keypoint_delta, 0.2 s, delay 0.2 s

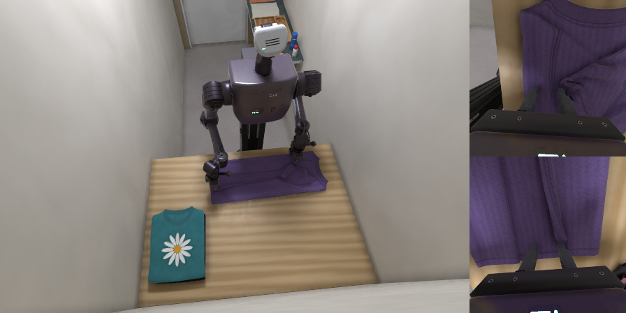R -152 1267 538, 0 100 0, 8 0 -100, 40. L 319 1263 698, 0 100 0, 9 0 -100, 40. Base. Camera 2075, -3 87 50, 100 3 0

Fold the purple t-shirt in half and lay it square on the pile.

R499501504501499501501499501 L499500503
